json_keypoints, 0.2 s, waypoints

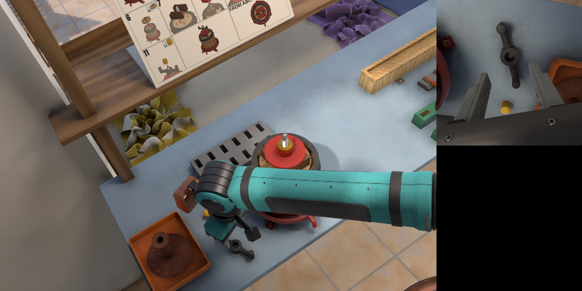R 482 525 92, 0 -1 -100, -56 83 0, 50. Camera 77 583 989, 59 -11 -80, -35 -93 -13
{"arm": {"points": [481.6, 525.5, 211.6, 501.2, 496.0, 91.8, 462.1, 553.7, 91.4]}}

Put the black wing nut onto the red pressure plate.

{"arm": {"points": [481.8, 525.8, 195.1, 501.4, 496.7, 75.2, 462.1, 554.2, 75.0]}}
